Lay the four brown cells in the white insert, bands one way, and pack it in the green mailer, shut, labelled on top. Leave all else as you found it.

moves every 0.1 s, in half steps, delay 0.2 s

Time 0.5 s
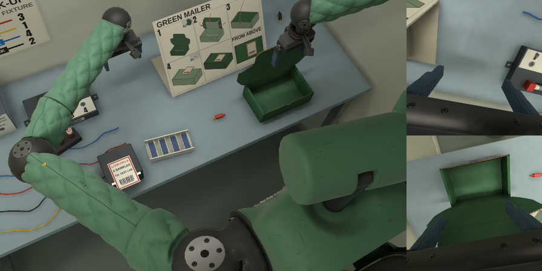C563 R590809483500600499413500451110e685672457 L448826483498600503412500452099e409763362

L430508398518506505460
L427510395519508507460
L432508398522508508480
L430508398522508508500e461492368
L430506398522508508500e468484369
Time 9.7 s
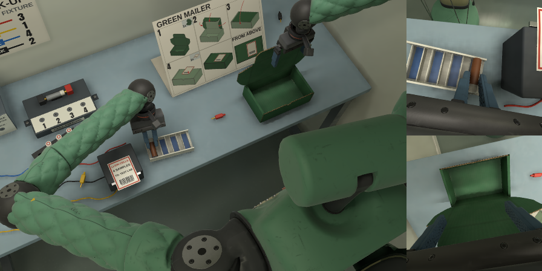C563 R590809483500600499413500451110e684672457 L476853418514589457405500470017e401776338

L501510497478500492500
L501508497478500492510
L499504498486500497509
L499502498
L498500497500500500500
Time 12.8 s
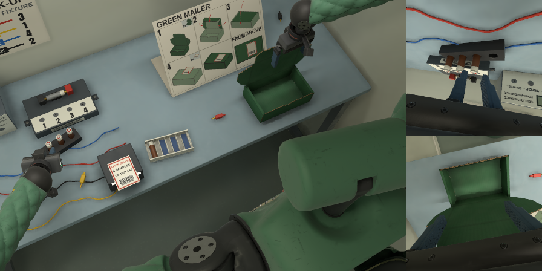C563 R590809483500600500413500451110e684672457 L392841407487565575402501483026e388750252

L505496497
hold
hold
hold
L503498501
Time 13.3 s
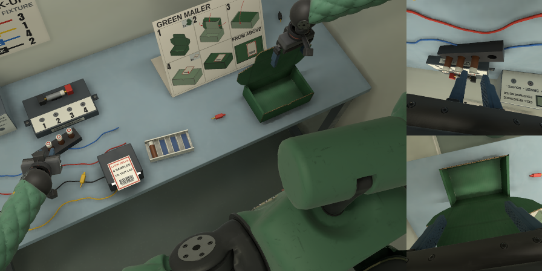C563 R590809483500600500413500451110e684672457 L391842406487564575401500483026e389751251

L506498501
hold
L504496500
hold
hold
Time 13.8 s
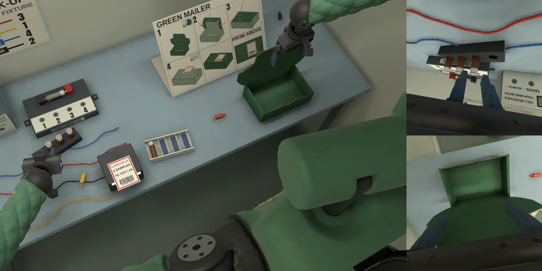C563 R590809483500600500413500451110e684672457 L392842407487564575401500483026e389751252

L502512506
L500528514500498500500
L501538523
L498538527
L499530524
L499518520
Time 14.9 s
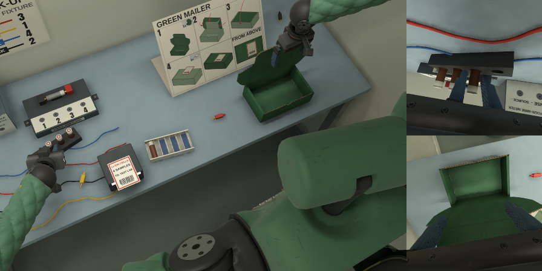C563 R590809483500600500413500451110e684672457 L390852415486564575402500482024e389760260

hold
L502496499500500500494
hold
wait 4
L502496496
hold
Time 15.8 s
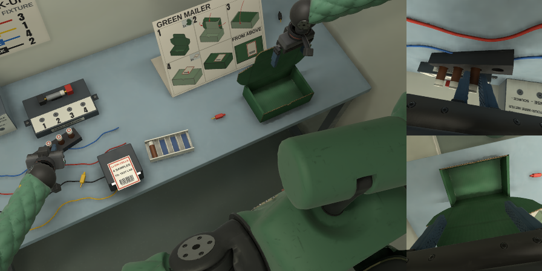C563 R590809483500600500413500451110e684672457 L390852415486564575402500482017e389760260

hold
hold
L503476498
L504454500
L512436500492498498500
L529428500481498496500
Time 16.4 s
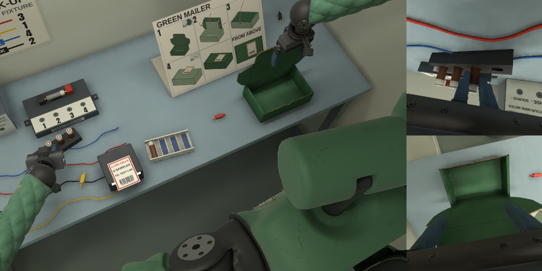C563 R590809483500600500413500451110e684672457 L390850414486564575402500482017e389759259

L562426503467498493500e483462540
L598434504457498489500e483478563
L624446508452496488500e485500588
L636462508450496489500e488516607
L641476509452496488500e494526628
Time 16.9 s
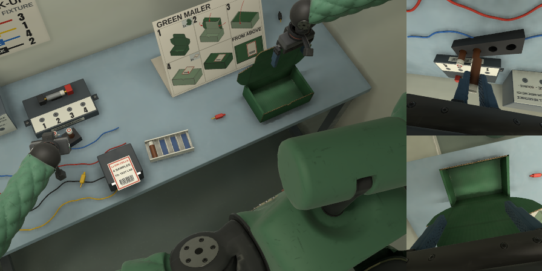C563 R590809483500600500413500451110e684672457 L402834415489579561402501480017e386750264

L641486509452496488500e499532636
L640496507452496488500e508536645
L642504506455496489500e517536653
L643514508455496489500e527538656
L640524507455496489500
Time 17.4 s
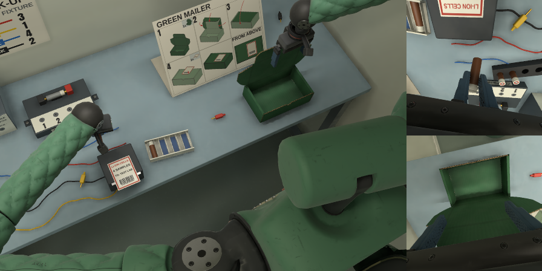C563 R590809483500600500413500451110e684672457 L437828418497597522403502475017e384755293

L639536506452496488500
L632546505452496488500
L615556505455498489500
L593562500460498490500
L556554498471498492500e547542565
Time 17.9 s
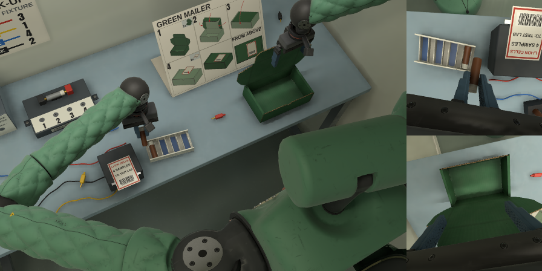C563 R590809483500600499413500451110e684672457 L472836420507598481404501471017e394767329

L528540496480498494500
L508520495
hold
hold
L499498498
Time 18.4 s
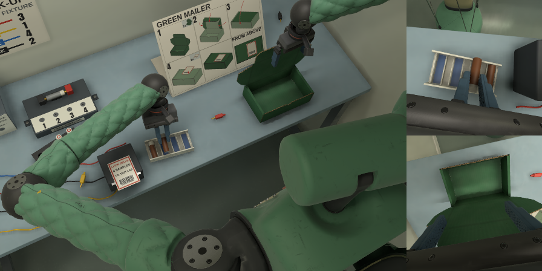C563 R590809483500600499413500451110e684672457 L486849421513590458405500470017e404777344

L500498500
hold
L497498499
hold
L496498498
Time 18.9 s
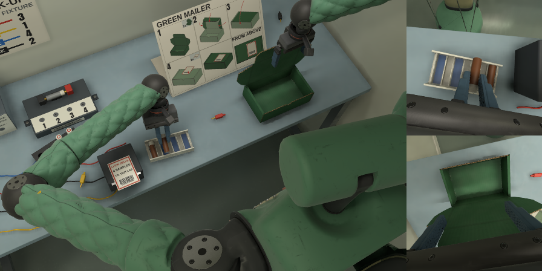C563 R590809483500600499413500451110e684672457 L487849421513590458405500470017e404777344

hold
hold
hold
L501504497500498500500
L498512497500496500500
L497516499
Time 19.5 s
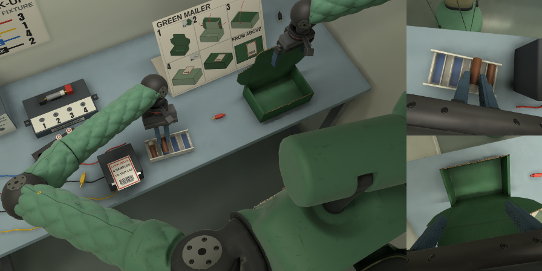C563 R590809483500600500413500451110e684672457 L486849421513590458405500470017e404777344

L497516499
L501512497497500499500
L500508493494500499500
L501508494488500496500
L501510497482500495500
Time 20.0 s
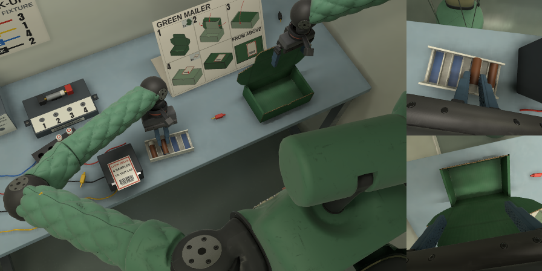C563 R590809483500600499413500451110e684672457 L486853421514590458405500468017e405779344

L499510498478500492500
L499506498478500492510
L499504498487500494509
L499502498
hold
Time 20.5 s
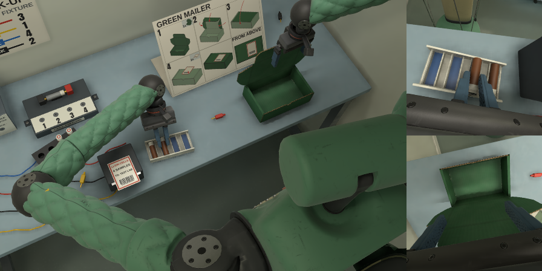C563 R590809483500600499413500451110e684672457 L486856421519581444405500468017e408782347

hold
L501498497
hold
hold
hold
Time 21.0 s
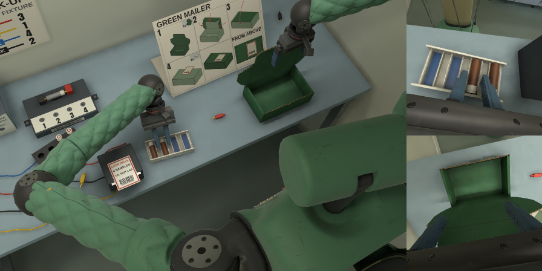C563 R590809483500600500413500451110e684672457 L486856421519580443405500468026e409783348

L496480498504500502500
L490460499509502503500
L464444507525502505500e469458482
L434440512540504510500
L402446513551504512500
L382456509555504512500
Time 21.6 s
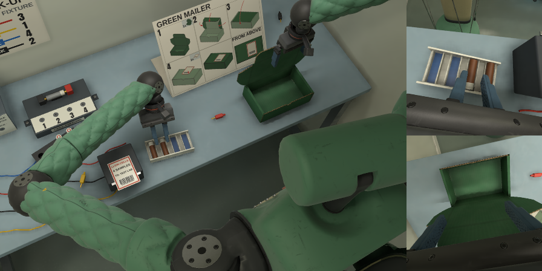C563 R590809483500600499413500451110e684672457 L483850422517585450405500469026e405778345

L368466502556504514500
L372474494554504513500e452458381
L371478488554504513500e459462370
L369480482556504514500e468464361
L371486473556504514500
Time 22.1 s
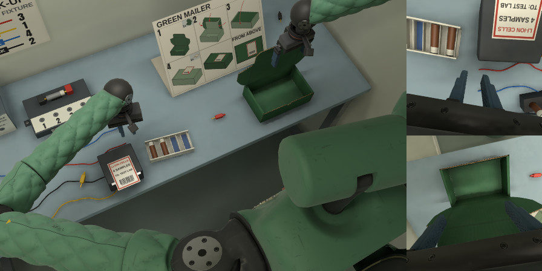C563 R590809483500600500413500451110e685672457 L453840423504600494404503473026e390764318

R501496497 L375488469555504515500
L376494463555504515500
L380500461556504514500
L391510463558504513500
L410518475554504513500
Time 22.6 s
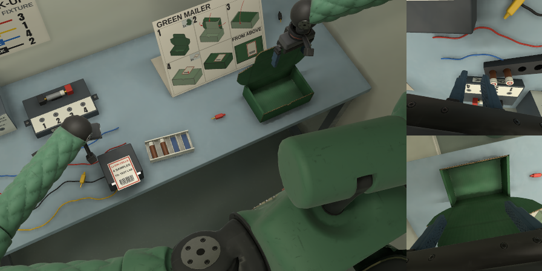C563 R590809483500600500413500451110e685672457 L420836417492591542402502478026e385755278

L440526488541502509500
L472526504528502506500
L491518508
L499506503506500501500
hold
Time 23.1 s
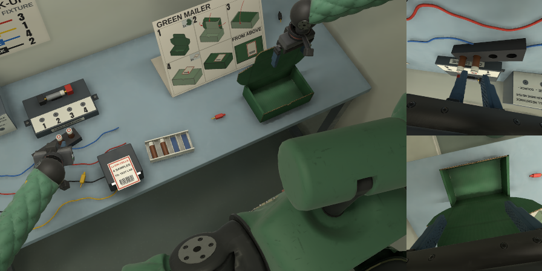C563 R590809483500600500413500451110e684672457 L400841412487566574402500482026e388754257

L503498498
L503500501
L503512508e497512525
L501526516
L499536524
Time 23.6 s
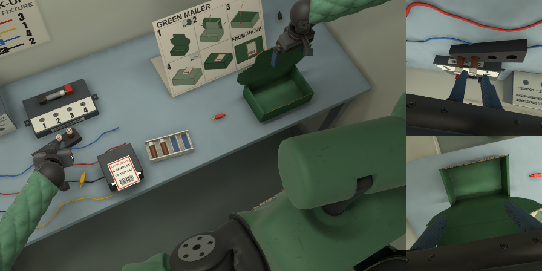C563 R590809483500600500413500451110e684672457 L399842413486564575402500482026e388755257

L498540527
L499528524
L499518520
L500508512
L502502506500500500494
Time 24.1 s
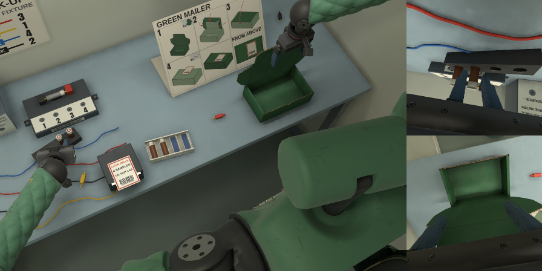C563 R590809483500600499413500451110e684672457 L399851419487564575402500482026e389762264

L501496502
L502492499500500500494
L502494499501500502494
L502496499501500502494
hold
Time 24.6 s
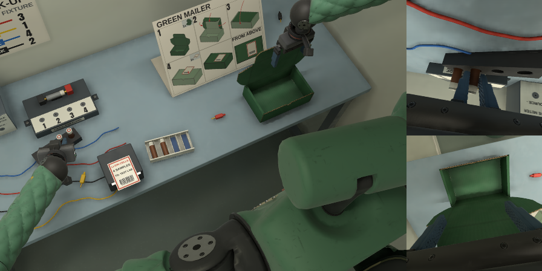C563 R590809483500600500413500451110e684672457 L398852421486564575402500482018e389763266

L502496499500500500494
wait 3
L503496498
L505494497
hold
hold
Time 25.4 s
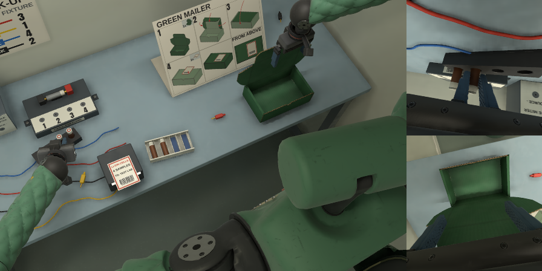C563 R590809483500600500413500451110e684672457 L398852421486564575402500482017e389763266

hold
L503476498
L504454500499500498500
L512434500492498498500
L527428497481498496500
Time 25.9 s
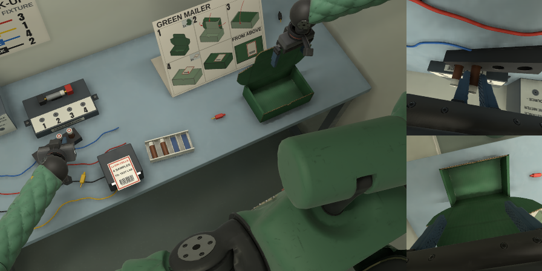C563 R590809483500600500413500451110e684672457 L399849421486564575402500482017e389763265

L565426498467498493500
L601436502457496489500e484476575
L629446505452496488500
L635462503452496488500
L643476503452496488500
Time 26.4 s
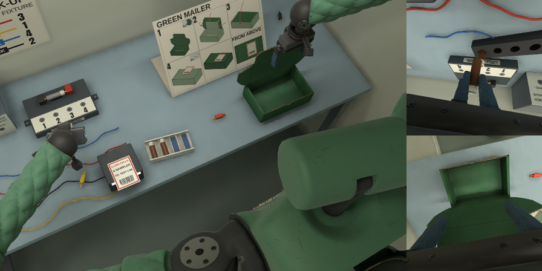C563 R590809483500600500413500451110e684672457 L414832421489581557402501479017e385753271

L643486503452496488500e507526640
L646496501452496488500e516524654
L646506501452496488500
L641516502455496489500
L644524502454496487500
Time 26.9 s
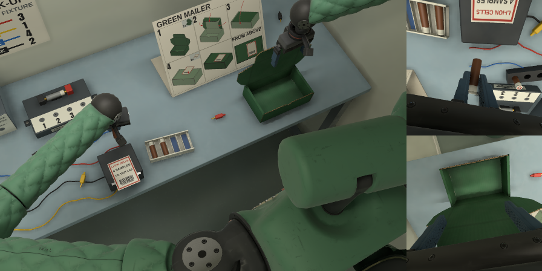C563 R590809483500600499413500451110e684672457 L449828422497598519403502474017e385757302

L639534501454496487500e560550645
L633544500452496488500e567550638
L613554499457496489500
L590560496463496491500
L558554494471498492500
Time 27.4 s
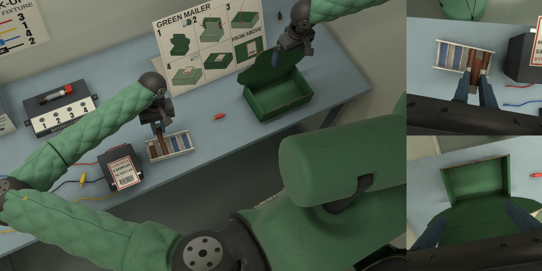C563 R590809483500600499413500451110e684672457 L485838424508597476405501470017e398768338

L529542493480498494500
L510524494
hold
L501496497500500500500
L499496498
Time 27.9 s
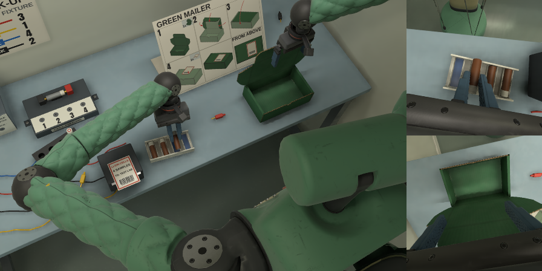C563 R590809483500600500413500451110e684672457 L496849423514590459405500468017e408779350

hold
L496504498
L493510497
L494514499
L496516500
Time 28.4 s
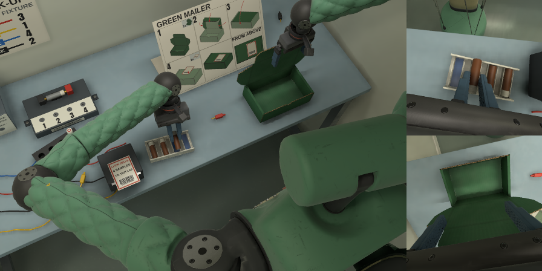C563 R591809483500600499413500451110e684672457 L496850423514590458405500468017e409779350

L499514498499502498500
L501510494496502498500
L501508494488500496500
L500510496480500494500
L499508498477500494500
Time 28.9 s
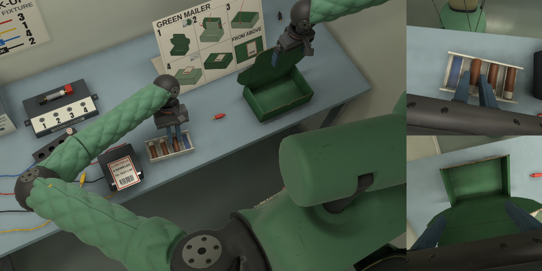C563 R590809483500600499413500451110e684672457 L496854423514589456405500469017e410781350

L499506498480500494510
L499504498488500496509
L499502498
hold
L500498496500500500500
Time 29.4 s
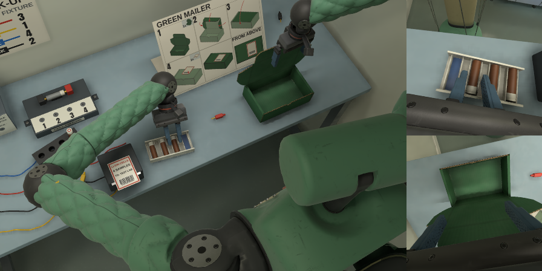C563 R590809483500600499413500451110e684672457 L495856423519580443405500469026e413784354

hold
hold
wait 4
L498498497
hold
L498498497
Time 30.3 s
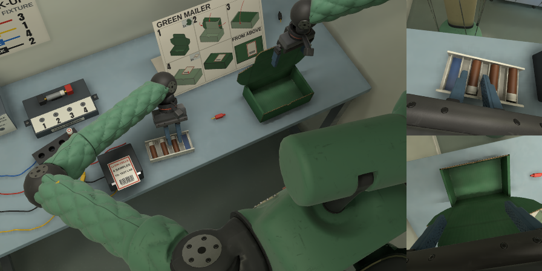C563 R590809483500600499413500451110e684672457 L495856423519580442405500469026e414784354

hold
hold
L496478498503500501500
L491460497511500502500
L463444495526502507500e459454474
L434442490541504509500
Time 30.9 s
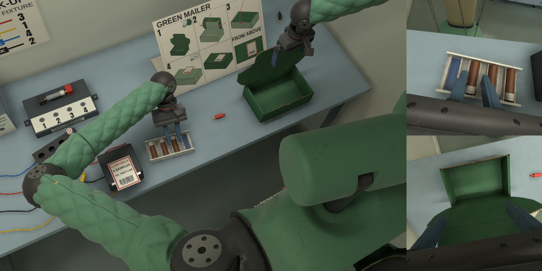C563 R590809483500600499413500451110e684672457 L495854423518581444405500469026e413784353

L403444486551504512500
L385458481554504513500
L372466482556504514500
L370474483555504512500
L370480483554504513500e453458361
